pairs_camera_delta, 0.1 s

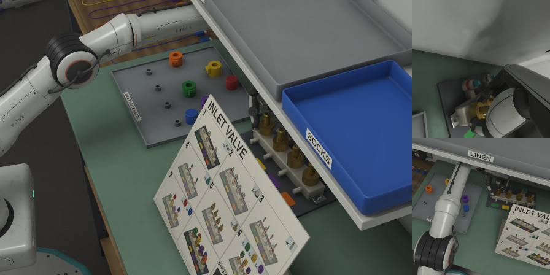R 152 -33 1611, -17 93 33, 86 30 -41, 20, tips 20 37 177, 21 92 178, 9 63 89, -15 61 80, -31 59 72. Base. Camera 1130, -3 -74 -68

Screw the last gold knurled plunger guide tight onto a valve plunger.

position x=+0 y=-1 z=+0 rotation rx=+0.1 ry=-8.2 rz=-8.1 grip=+4 thumb thumb_x=+0 thumb_y=-3 thumb_z=+0 index index_x=+0 index_y=+4 index_z=+0 middle middle_x=+0 middle_y=-1 middle_z=+2 ring ring_x=+0 ring_y=+0 ring_z=+0 little little_x=+0 little_y=-1 little_z=+1 | base forward=+0 left=+0 turn_left=+0.0
